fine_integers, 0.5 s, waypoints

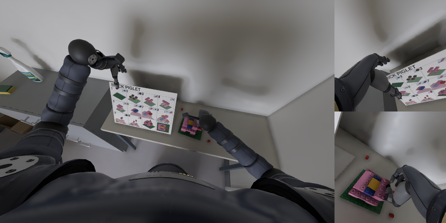R 448 -162 872, -1 0 -100, 97 -26 -1, 7, tips 18 31 107, 18 62 108, 7 43 67, -10 41 59, -22 41 53. L 535 282 1110, 0 0 -100, -100 0 0, 96, tips 15 12 123, 21 -106 124, 4 -106 125, -13 -107 122, -28 -104 102. Base. Camera 118 6 1508, 52 5 -85, 9 -100 0
44813,-16221,87192,-24889,-19144,112,703,1771,3053,10676,1778,6172,10842,657,4340,6727,-1008,4082,5879,-2212,4144,5300,53526,28202,111044,22211,-22211,-1,9600,1510,1202,12308,2107,-10567,12423,401,-10620,12530,-1251,-10690,12154,-2811,-10438,10221,0,0,0

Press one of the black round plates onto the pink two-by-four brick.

44726,-16225,87781,-24892,-19147,107,0,1772,3654,10585,1962,5054,10777,656,4311,7407,-1013,4006,6647,-2126,3910,5928,53536,28204,111037,22210,-22210,3,9600,1510,1202,12308,2107,-10567,12423,401,-10620,12530,-1251,-10690,12154,-2811,-10438,10221,0,0,-4
